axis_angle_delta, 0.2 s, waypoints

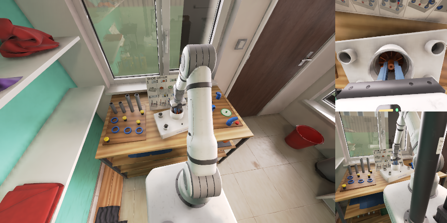R 568 -59 110, 0 1 -100, 14 -99 -1, 17. Base. Head -12 49. Camera 0 134 790, 65 -13 -75, -20 -98 0

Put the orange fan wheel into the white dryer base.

position: 0.0 0.0 -0.5; gripper: 0.8
base: 0.0 0.0 0.0
